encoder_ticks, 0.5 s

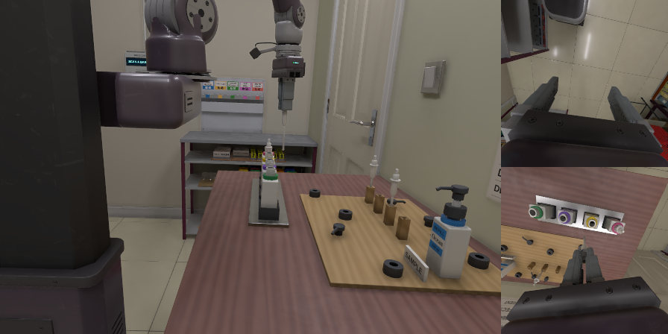R joints 43 18 11 119 -2 31 30, 300 -417 264, -1 -1 -100, 95 31 -1, 12. L joints 9 21 18 101 0 41 -8, 442 246 273, 0 0 -100, 0 100 0, 94. Torso joints 846. Base. Camera -554 -312 310, 97 -2 -25, -1 -100 4
2538,2258,2174,3404,2030,2401,2389,12,2145,2287,2249,3195,2047,2510,1952,94,846,0,0,2048

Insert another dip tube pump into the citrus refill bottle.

2466,2238,2179,3425,2041,2399,2452,8,2146,2287,2248,3196,2048,2510,1950,94,846,0,0,2048
